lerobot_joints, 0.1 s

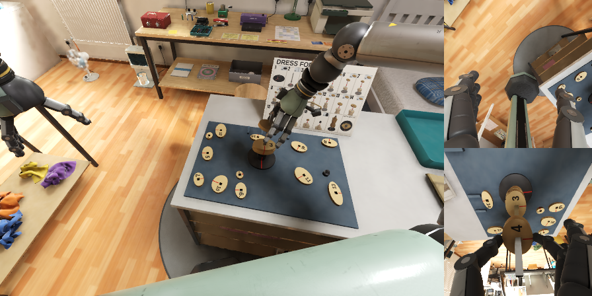R joints 116 59 -124 104 -55 22 -23, 525 -270 212, 12 39 -91, -95 31 1, 49, tips 0 -35 145, 23 82 143, 0 32 147, -23 83 143. L joints 139 46 -134 101 -79 30 -112, 495 343 333, 1 1 -100, 40 -92 0, 126, tips 0 76 145, 23 -74 147, 0 -74 147, -23 -74 147. Torso joints 737. Base. Camera 98 -15 681, 60 -11 -79, -19 -98 0
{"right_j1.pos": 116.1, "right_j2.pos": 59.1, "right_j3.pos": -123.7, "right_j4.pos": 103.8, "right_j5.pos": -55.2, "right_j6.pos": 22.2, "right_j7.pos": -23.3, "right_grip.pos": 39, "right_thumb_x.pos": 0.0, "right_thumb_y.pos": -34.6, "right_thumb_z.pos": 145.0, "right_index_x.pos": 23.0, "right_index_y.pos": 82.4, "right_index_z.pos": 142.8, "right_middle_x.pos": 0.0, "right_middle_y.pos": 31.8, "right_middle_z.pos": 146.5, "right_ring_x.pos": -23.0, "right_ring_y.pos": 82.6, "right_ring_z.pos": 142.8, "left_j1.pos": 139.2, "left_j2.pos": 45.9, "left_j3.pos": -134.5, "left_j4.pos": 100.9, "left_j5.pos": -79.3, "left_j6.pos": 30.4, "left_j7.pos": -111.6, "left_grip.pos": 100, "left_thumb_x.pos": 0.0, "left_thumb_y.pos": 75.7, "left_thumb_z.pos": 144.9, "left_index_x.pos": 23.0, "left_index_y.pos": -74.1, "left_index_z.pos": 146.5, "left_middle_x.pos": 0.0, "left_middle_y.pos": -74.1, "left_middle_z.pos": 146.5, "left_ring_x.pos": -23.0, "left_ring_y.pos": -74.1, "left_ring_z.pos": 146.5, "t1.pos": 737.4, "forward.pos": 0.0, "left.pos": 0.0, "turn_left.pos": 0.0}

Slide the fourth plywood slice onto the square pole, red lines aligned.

{"right_j1.pos": 111.3, "right_j2.pos": 63.9, "right_j3.pos": -123.6, "right_j4.pos": 103.6, "right_j5.pos": -47.4, "right_j6.pos": 22.9, "right_j7.pos": -27.0, "right_grip.pos": 27, "right_thumb_x.pos": 0.0, "right_thumb_y.pos": -29.3, "right_thumb_z.pos": 144.0, "right_index_x.pos": 23.0, "right_index_y.pos": 84.3, "right_index_z.pos": 141.9, "right_middle_x.pos": 0.0, "right_middle_y.pos": 23.2, "right_middle_z.pos": 144.8, "right_ring_x.pos": -23.0, "right_ring_y.pos": 85.0, "right_ring_z.pos": 141.8, "left_j1.pos": 139.1, "left_j2.pos": 45.8, "left_j3.pos": -134.5, "left_j4.pos": 100.8, "left_j5.pos": -79.3, "left_j6.pos": 30.4, "left_j7.pos": -111.6, "left_grip.pos": 100, "left_thumb_x.pos": 0.0, "left_thumb_y.pos": 75.8, "left_thumb_z.pos": 144.9, "left_index_x.pos": 23.0, "left_index_y.pos": -74.1, "left_index_z.pos": 146.5, "left_middle_x.pos": 0.0, "left_middle_y.pos": -74.1, "left_middle_z.pos": 146.5, "left_ring_x.pos": -23.0, "left_ring_y.pos": -74.1, "left_ring_z.pos": 146.5, "t1.pos": 737.4, "forward.pos": -0.1, "left.pos": 0.0, "turn_left.pos": 0.0}
